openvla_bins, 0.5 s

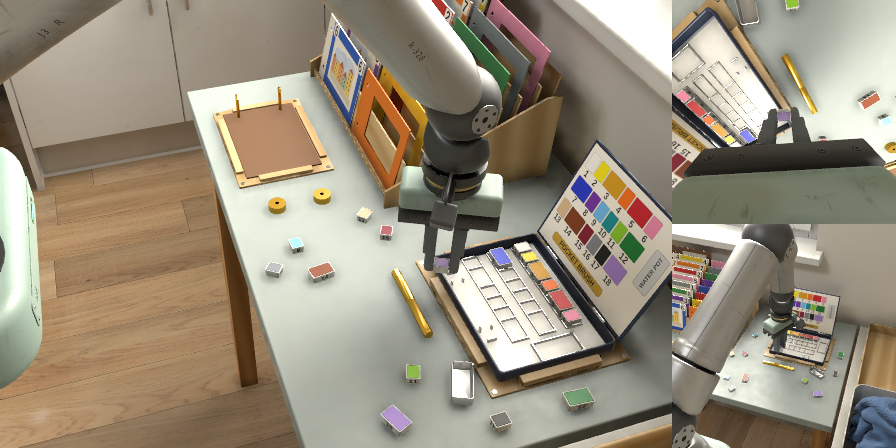R 127 43 951, 0 74 67, -99 -10 10, 18. Base. Camera 726, 0 -74 -67

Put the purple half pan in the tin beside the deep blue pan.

191 122 140 127 75 80 38 128 128 128
